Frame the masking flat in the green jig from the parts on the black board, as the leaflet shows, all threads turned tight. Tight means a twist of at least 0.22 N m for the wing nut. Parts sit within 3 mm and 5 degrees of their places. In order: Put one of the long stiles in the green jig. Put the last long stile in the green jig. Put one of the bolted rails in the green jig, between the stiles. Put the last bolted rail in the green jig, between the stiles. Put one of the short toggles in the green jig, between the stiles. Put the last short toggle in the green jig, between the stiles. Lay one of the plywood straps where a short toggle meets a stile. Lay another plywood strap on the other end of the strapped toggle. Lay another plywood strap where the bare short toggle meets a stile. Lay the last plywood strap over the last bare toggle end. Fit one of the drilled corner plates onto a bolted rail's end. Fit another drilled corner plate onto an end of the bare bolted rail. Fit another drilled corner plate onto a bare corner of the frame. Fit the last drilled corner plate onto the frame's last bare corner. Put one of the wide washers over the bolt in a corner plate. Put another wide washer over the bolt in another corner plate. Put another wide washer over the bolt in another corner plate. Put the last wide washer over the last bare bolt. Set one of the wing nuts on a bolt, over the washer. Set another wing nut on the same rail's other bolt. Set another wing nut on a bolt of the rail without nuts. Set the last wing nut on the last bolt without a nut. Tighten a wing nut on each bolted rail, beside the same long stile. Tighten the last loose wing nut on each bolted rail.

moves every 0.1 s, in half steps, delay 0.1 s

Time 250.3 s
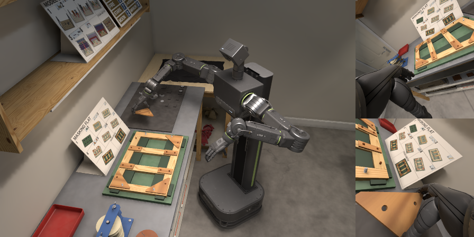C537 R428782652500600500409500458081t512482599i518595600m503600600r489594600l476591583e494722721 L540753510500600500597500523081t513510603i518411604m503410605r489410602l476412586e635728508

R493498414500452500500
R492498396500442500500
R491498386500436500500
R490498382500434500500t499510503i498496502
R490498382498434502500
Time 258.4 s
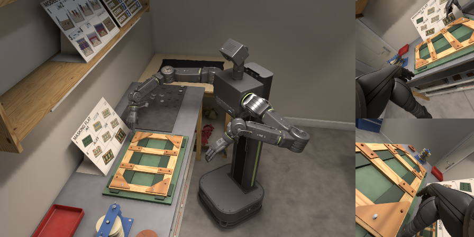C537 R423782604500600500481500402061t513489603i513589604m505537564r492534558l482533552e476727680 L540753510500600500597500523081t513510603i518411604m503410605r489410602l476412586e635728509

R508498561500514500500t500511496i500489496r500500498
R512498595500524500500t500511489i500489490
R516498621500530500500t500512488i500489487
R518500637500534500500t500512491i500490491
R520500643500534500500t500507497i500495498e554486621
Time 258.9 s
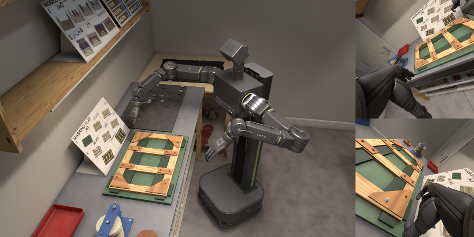C537 R424782620499600500468500405032t513509593i513570594m505537563r492534556l482533550e479726694 L540753510500600500597500523081t513510603i518411604m503410605r489410602l476412586e635728509

R521500645500536498500t500502499i500497498m500500499r500500499
R521500647500536498500t500502499i500498499r499500500
R521500647500536498500t500501499i501497498r500500499
R521500647500536498500t500506498i501493498m500500498r500500498l500500499
R519500647502536498500t501500500i500498500m500500501r501500500l501500500
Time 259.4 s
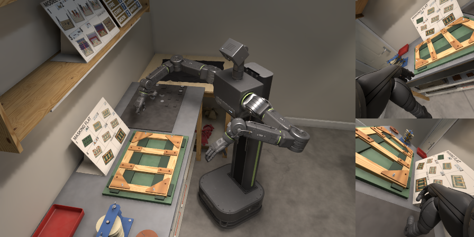C537 R428782649499600499445499416023t513515591i513564591m505537562r491534555l482533550e491725718 L540753510500600500597500523081t513510603i518411604m503410605r489410602l476412586e635728508

R519498647502536498500t500501500i500499500m500500501r500500501
R519498645502536500500
R519498645500538500500l500500501
R521500645500538500500i500501501
R521500647502536500500e583520546
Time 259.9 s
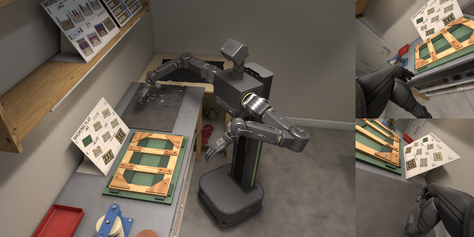C537 R432782679499600500425499433021t513516590i514562591m505537562r492534556l482533550e508728734 L540753510500600500597500523081t513510603i518411604m503410605r489410602l476412586e635728508

R521498645502536500500e578520540
R521498645502536500500e572520533
R521500645500536498500e569520527
R519500645500536498500
R519500645500538500500
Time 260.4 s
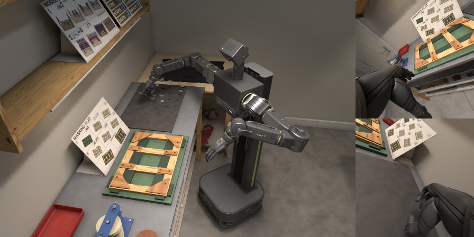C537 R435782708500600500411500455021t513516590i514563592m505537562r492534556l482533550e525731742 L540753510500600500597500523081t513510603i518411604m503410605r489410602l476412586e635728508

R521500645502538500500
R521498645502536500500
R521498645502536500500
R521498645502536500500e527510505
R521500645502538500500
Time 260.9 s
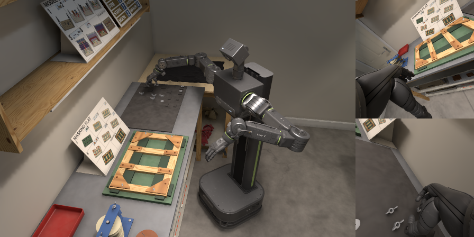C537 R439782738500600500402500479021t513516590i514563592m505537562r492534556l482533550e535733745 L540753510500600500597500523081t513510603i518411604m503410605r489410602l476412586e635728508

R521500645502538500500
R521500645502538500500
R518498643502536500500
R518510637502534502500
R517532627502532502500
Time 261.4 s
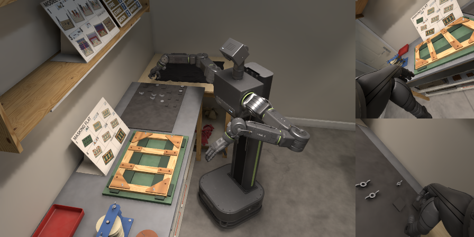C537 R443782767500600499400500505021t513516590i514563592m505537562r492534556l482533550e537734746 L540753510500600500597500523081t513510603i518411604m503410605r489410602l476412586e635728508

R514562601502526500500
R509588565502518500500
R503592534
R501576512
R500550504
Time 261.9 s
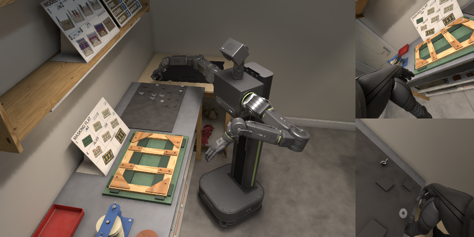C537 R445797783500600499402501519021t513516590i514563592m505537562r492534556l482533550e531736744 L540753510500600500597500523081t513510603i518411604m503410605r489410602l476412586e635728508

hold
R502510500
R502502500
hold
hold
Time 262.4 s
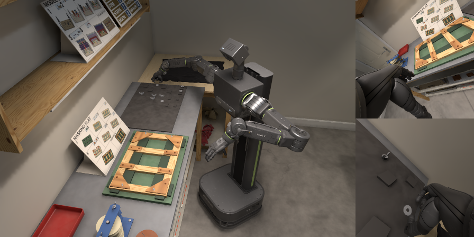C537 R445802784500600500402500520021t513516590i514563592m505537562r492534556l482533550e528738743 L540753510500600500597500523081t513510603i518411604m503410605r489410602l476412586e635728508

hold
hold
R502498498
R502498496
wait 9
R502502500
R500506500
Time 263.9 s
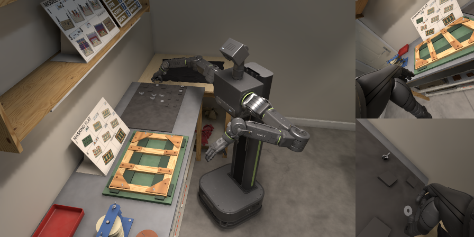C537 R445802783500600500402500520021t513516590i514563592m505537562r492534556l482533550e529738743 L540753510500600500597500523081t513510603i518411604m503410605r489410602l476412586e635727508

R500510500500500502500
R500512500
R502512500
R502512500
R502512500
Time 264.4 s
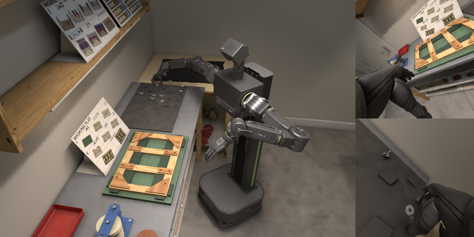C537 R445804783500600500402500520021t513516590i514563592m505537562r492534556l482533550e528739743 L540753510500600500597500523081t513510603i518411604m503410605r489410602l476412586e635728508

R502514500
R502512500
R502512498
R502512500
R502512500
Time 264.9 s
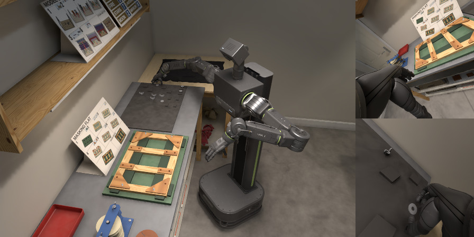C537 R445807783500600500402500520021t513516590i514563592m505537562r492534556l482533550e527740742 L540753510500600500597500523081t513510603i518411604m503410605r489410602l476412586e635728508

R502508500
R502498500
hold
hold
hold
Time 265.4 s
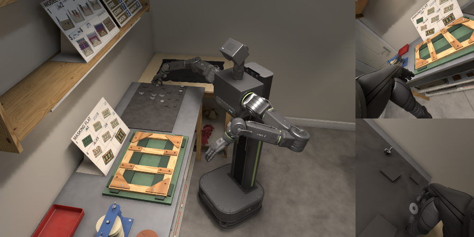C537 R445808783499600500402499520021t513516590i514563591m505537562r492534556l482533550e526741742 L540753510500600500597500523081t513510603i518411604m503410605r489410602l476412586e635728508

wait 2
Rt501502500i500498500
Rt501505500i500495500
hold
Ri501495500
Ri500495500
Rt500501500i500495500
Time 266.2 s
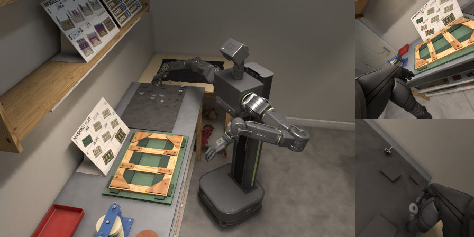C537 R445808783500600500402499520014t514521590i514557592m505537562r492534556l482533550e526741742 L540753510500600500597500523081t513510603i518411604m503410605r489410602l476412586e635727508

Rt500502500i500495500
Rt501503500i501495500
Rt500502500i500499500
Rt500501499i500497499m500500499r500500499l500500499
Rt500503498i501495497m500500497r500500497l500500498
R502500500
Rt500505498m500500497l501500498
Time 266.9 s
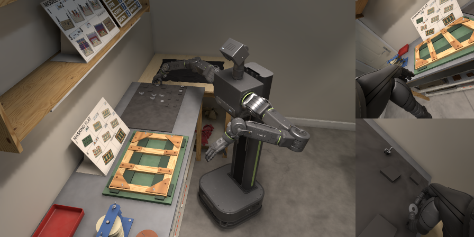C537 R445808783500600500402499520011t514522591i515554592m505537560r492534554l482533549e526741742 L540753510500600500597500523081t513510603i518411604m503410605r489410602l476412586e635728508

R502500500i501494498m500500497r500500498l501500498
Rr500500498
Rm500500497r500500498l500500498
hold
Rm500500498r500500498l500500498
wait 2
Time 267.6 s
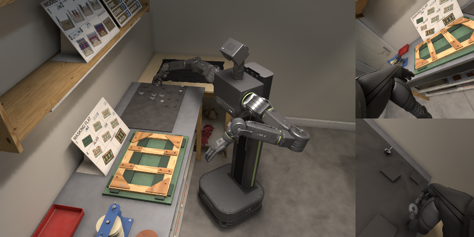C537 R445808783499600500402499520010t514523591i515554592m505537555r492533550l482533545e526741742 L540753510500600500597500523081t513510603i518411604m503410605r489410602l476412586e635727508

R502492500
R502486500
R502480500
R502476500
R502468500
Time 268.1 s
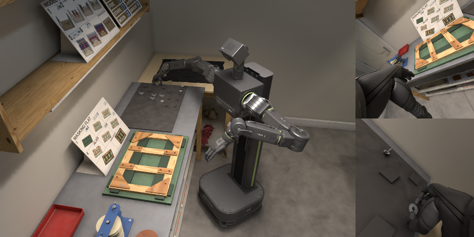C537 R445806784500600500402499520010t514523591i515554592m505537555r492533550l482533545e527740742 L540753510500600500597500523081t513510603i518411604m503410605r489410602l476412586e635728508

R502456498
R502432500
R503408494
R506392475500496500500
R509388453500492498500
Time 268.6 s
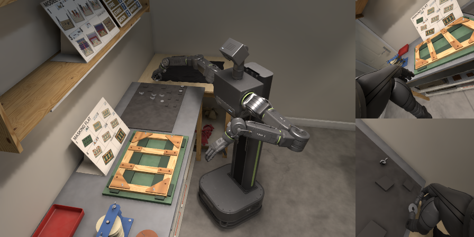C537 R445794783499600500402499519007t514524590i515551591m505537555r492533550l482533545e530736744 L540753510500600500597500523081t513510603i518411604m503410605r489410602l476412586e635727508

R516400424500486498500t500502499i500497499m500501499r500501499l500501499
R520416401500484500500t500499502i499500502m500500508r500500506l500500505
R520440401500484500500t500502502i500497502r500500506e553494509
R513464432t500503501e531498505
Rt500505500i500495500
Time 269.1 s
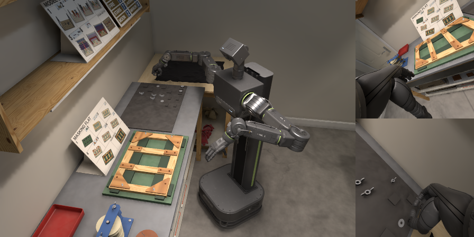C537 R447776767500600501401500511002t514527590i515547592m505536561r492533554l482533549e542731747 L540753510500600500597500523081t513510603i518411604m503410605r489410602l476412586e635727508

R503496488t500505500i500496499
Rt500504500
Rt500504500i500498499
R502498500500500500500t500504500
Rt500502500i500499500
Rt501502498i501497498m500500499
